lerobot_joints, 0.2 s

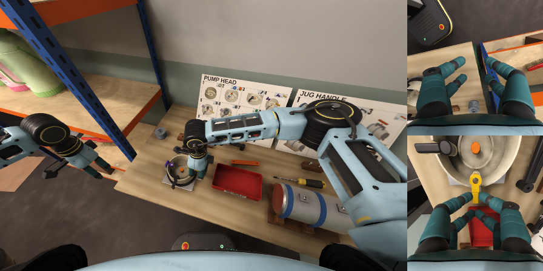R joints 88 14 -103 103 -95 79 -72, 370 14 85, -1 -4 -100, 95 -31 0, 8, tips 19 -11 131, 19 13 131, -19 6 130, -19 -7 130. L joints 63 94 -72 124 86 -81 -89, 357 387 126, 0 0 -100, 49 87 0, 32, tips 19 24 131, 19 -24 131, -19 -24 131, -19 24 131. Torso joints 723. Base. Camera 130 2 598, 64 0 -77, 0 -100 0
{"right_j1.pos": 87.7, "right_j2.pos": 13.9, "right_j3.pos": -102.9, "right_j4.pos": 103.0, "right_j5.pos": -94.6, "right_j6.pos": 79.5, "right_j7.pos": -72.0, "right_grip.pos": 7, "right_thumb_x.pos": 18.5, "right_thumb_y.pos": -11.0, "right_thumb_z.pos": 131.2, "right_index_x.pos": 18.6, "right_index_y.pos": 13.0, "right_index_z.pos": 131.4, "right_middle_x.pos": -18.6, "right_middle_y.pos": 6.0, "right_middle_z.pos": 130.4, "right_ring_x.pos": -18.6, "right_ring_y.pos": -6.6, "right_ring_z.pos": 130.5, "left_j1.pos": 62.6, "left_j2.pos": 94.3, "left_j3.pos": -72.0, "left_j4.pos": 123.8, "left_j5.pos": 86.3, "left_j6.pos": -80.9, "left_j7.pos": -89.0, "left_grip.pos": 29, "left_thumb_x.pos": 18.5, "left_thumb_y.pos": 24.1, "left_thumb_z.pos": 131.1, "left_index_x.pos": 18.6, "left_index_y.pos": -24.2, "left_index_z.pos": 131.2, "left_middle_x.pos": -18.6, "left_middle_y.pos": -23.7, "left_middle_z.pos": 130.8, "left_ring_x.pos": -18.6, "left_ring_y.pos": 24.1, "left_ring_z.pos": 130.8, "t1.pos": 723.2, "forward.pos": 0.0, "left.pos": 0.0, "turn_left.pos": 0.0}

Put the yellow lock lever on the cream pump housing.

{"right_j1.pos": 87.7, "right_j2.pos": 14.4, "right_j3.pos": -103.2, "right_j4.pos": 103.1, "right_j5.pos": -94.9, "right_j6.pos": 79.3, "right_j7.pos": -73.5, "right_grip.pos": 0, "right_thumb_x.pos": 18.5, "right_thumb_y.pos": -7.3, "right_thumb_z.pos": 130.0, "right_index_x.pos": 18.6, "right_index_y.pos": 5.5, "right_index_z.pos": 128.8, "right_middle_x.pos": -18.6, "right_middle_y.pos": 0.8, "right_middle_z.pos": 128.7, "right_ring_x.pos": -18.6, "right_ring_y.pos": -2.0, "right_ring_z.pos": 128.5, "left_j1.pos": 62.6, "left_j2.pos": 94.3, "left_j3.pos": -72.1, "left_j4.pos": 123.8, "left_j5.pos": 86.3, "left_j6.pos": -80.8, "left_j7.pos": -89.1, "left_grip.pos": 28, "left_thumb_x.pos": 18.5, "left_thumb_y.pos": 23.8, "left_thumb_z.pos": 131.1, "left_index_x.pos": 18.6, "left_index_y.pos": -24.0, "left_index_z.pos": 131.1, "left_middle_x.pos": -18.6, "left_middle_y.pos": -23.7, "left_middle_z.pos": 130.7, "left_ring_x.pos": -18.6, "left_ring_y.pos": 24.1, "left_ring_z.pos": 130.8, "t1.pos": 723.2, "forward.pos": 0.0, "left.pos": 0.1, "turn_left.pos": 0.0}
